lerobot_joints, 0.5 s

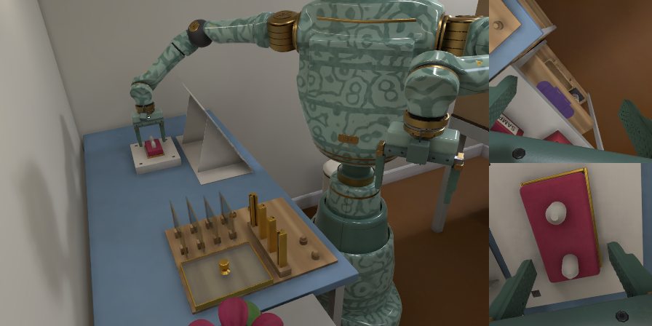R joints 81 93 -125 59 -75 59 -111, 200 -739 61, 0 0 -100, 76 -65 0, 78. L joints 102 41 -95 95 130 -108 88, 499 209 275, 0 0 -100, 0 100 0, 110. Torso joints 378. Base. Camera 1160 239 685, -75 -44 -49, -48 88 -6
{"right_j1.pos": 81.4, "right_j2.pos": 93.3, "right_j3.pos": -124.7, "right_j4.pos": 59.0, "right_j5.pos": -74.8, "right_j6.pos": 59.0, "right_j7.pos": -111.3, "right_grip.pos": 71, "left_j1.pos": 102.2, "left_j2.pos": 40.9, "left_j3.pos": -95.3, "left_j4.pos": 94.9, "left_j5.pos": 129.9, "left_j6.pos": -108.1, "left_j7.pos": 88.3, "left_grip.pos": 100, "t1.pos": 378.2, "forward.pos": 0.0, "left.pos": 0.0, "turn_left.pos": 0.0}

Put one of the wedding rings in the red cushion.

{"right_j1.pos": 82.3, "right_j2.pos": 99.3, "right_j3.pos": -107.3, "right_j4.pos": 71.3, "right_j5.pos": -97.6, "right_j6.pos": 73.5, "right_j7.pos": -99.4, "right_grip.pos": 35, "left_j1.pos": 102.2, "left_j2.pos": 40.9, "left_j3.pos": -95.3, "left_j4.pos": 94.9, "left_j5.pos": 129.9, "left_j6.pos": -108.1, "left_j7.pos": 88.3, "left_grip.pos": 100, "t1.pos": 378.2, "forward.pos": 0.0, "left.pos": 0.0, "turn_left.pos": 0.0}
